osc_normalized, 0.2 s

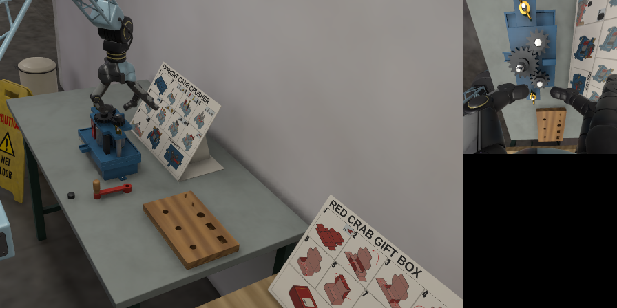R 628 512 220, 0 0 -100, 100 -10 0, 37, tips 0 -31 158, 30 123 159, 0 29 160, -30 121 161. Base. Camera 86 -879 973, 51 69 -52, 83 -54 10

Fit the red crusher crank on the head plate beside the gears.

[0.000, 0.002, 0.001, 0.002, 0.005, 0.000, 0.52, 0.000, 0.000, 0.000, 0.000, 0.004, -0.007, 0.000, 0.000, 0.000, 0.000, -0.005, 0.006, 0.000, 0.000, 0.000]
